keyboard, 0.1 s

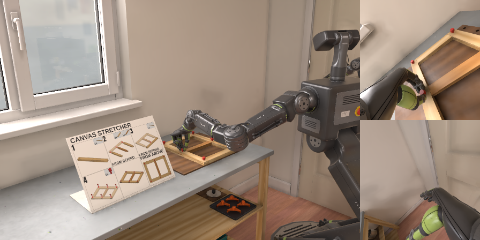R 841 423 2022, -79 61 1, 17 21 96, 96, tips 15 -12 123, 21 106 124, 4 106 125, -13 107 122, -28 104 102. L -2 666 1644, 0 100 0, 68 0 -74, 8, tips 15 -34 124, 23 -57 125, 7 -56 125, -10 -43 56, -22 -42 51. Base. Camera 712, -1 30 95, 100 2 0

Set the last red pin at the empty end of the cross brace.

L> x8
